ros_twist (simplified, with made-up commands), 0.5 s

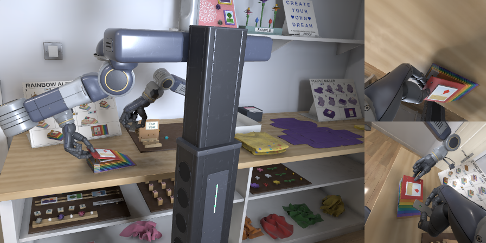R 295 61 148, 0 0 -100, 52 85 0, 8, tips 17 30 107, 18 63 108, 6 44 65, -10 41 59, -21 40 53. L 326 223 64, -51 -73 -45, -3 -51 86, 0, tips 14 -40 124, 23 -51 125, 6 -53 126, -10 -43 55, -22 -42 51. Base. Camera -763 532 556, 79 -53 -30, -54 -84 6

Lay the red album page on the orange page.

right_twist: {linear: {x: 0.000, y: 0.000, z: 0.000}, angular: {x: 0.00, y: 0.00, z: 0.00}}
right_gripper: {position: 0.000}
right_thumb: {thumb_x: 0.000, thumb_y: 0.000, thumb_z: 0.000}
right_index: {index_x: 0.000, index_y: 0.000, index_z: 0.000}
right_middle: {middle_x: 0.000, middle_y: 0.000, middle_z: 0.000}
right_ring: {ring_x: 0.000, ring_y: 0.000, ring_z: 0.000}
right_little: {little_x: 0.000, little_y: 0.000, little_z: 0.000}
left_twist: {linear: {x: 0.000, y: 0.000, z: -0.018}, angular: {x: 0.01, y: 0.02, z: -0.03}}
left_gripper: {position: 0.000}
left_thumb: {thumb_x: 0.000, thumb_y: 0.000, thumb_z: 0.000}
left_index: {index_x: 0.000, index_y: 0.000, index_z: 0.000}
left_middle: {middle_x: 0.000, middle_y: 0.000, middle_z: 0.000}
left_ring: {ring_x: 0.000, ring_y: 0.000, ring_z: 0.000}
left_little: {little_x: 0.000, little_y: 0.000, little_z: 0.000}
cmd_vel: {linear: {x: 0.000, y: 0.000}, angular: {z: 0.000}}
